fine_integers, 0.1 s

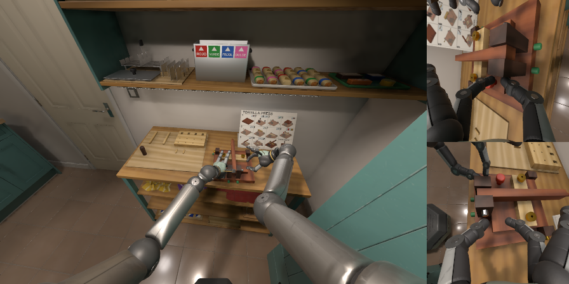R 698 -214 148, 27 64 -72, 96 -13 24, 28, tips 0 -25 145, 23 102 129, 0 21 147, -23 102 129. L 684 -75 121, 64 -42 -65, -69 5 -72, 8, tips 0 14 145, 23 -103 129, 0 -12 146, -23 -101 131. Base. Head 0 41. Camera 141 0 811, 75 0 -66, 0 -100 0
69817,-21429,14764,-19228,-18437,-9942,2841,0,-2511,14539,2303,10239,12893,0,2100,14699,-2303,10221,12938,68405,-7489,12149,-16293,20692,-11609,832,0,1384,14492,2303,-10262,12905,0,-1218,14638,-2303,-10053,13107,0,0,0,-11,7169

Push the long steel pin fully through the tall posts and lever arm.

69812,-21628,15424,-19223,-18412,-9948,2682,0,-2312,14534,2303,10185,12964,0,2099,14692,-2303,10199,12959,68417,-7601,12181,-16291,20686,-11631,926,0,1473,14490,2303,-10308,12939,0,-1250,14650,-2303,-10352,12810,-5,-25,-4,-14,7169
